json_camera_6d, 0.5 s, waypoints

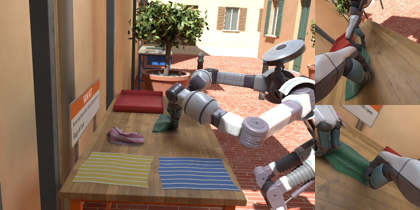R 113 69 2018, -9 96 26, -99 -11 4, 0, tips 22 52 151, 30 70 153, 6 66 152. L 103 117 1826, -5 96 28, 3 28 -96, 0, tips 22 -52 151, 30 -70 153, 7 -68 152. Base. Camera 1459, 4 -97 -26
{"right": {"position": [0.113, 0.069, 2.018], "rotation": [-0.065, 0.252, -0.965, -0.993, -0.108, 0.039], "gripper": 0.000, "thumb": [0.022, 0.052, 0.151], "index": [0.030, 0.070, 0.153], "middle": [0.006, 0.066, 0.152]}, "left": {"position": [0.103, 0.117, 1.826], "rotation": [0.999, 0.035, 0.041, 0.029, 0.284, -0.958], "gripper": 0.000, "thumb": [0.022, -0.052, 0.151], "index": [0.030, -0.070, 0.153], "middle": [0.007, -0.068, 0.152]}, "base": [0.000, 0.000, 0.000]}

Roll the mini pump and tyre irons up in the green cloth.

{"right": {"position": [0.105, 0.040, 2.014], "rotation": [-0.045, 0.254, -0.966, -0.994, -0.103, 0.019], "gripper": 0.000, "thumb": [0.023, 0.065, 0.146], "index": [0.029, 0.059, 0.149], "middle": [0.007, 0.066, 0.151]}, "left": {"position": [0.091, 0.088, 1.817], "rotation": [0.999, 0.036, 0.041, 0.029, 0.284, -0.958], "gripper": 0.000, "thumb": [0.024, -0.065, 0.146], "index": [0.029, -0.059, 0.149], "middle": [0.007, -0.066, 0.151]}, "base": [0.000, 0.000, 0.000]}
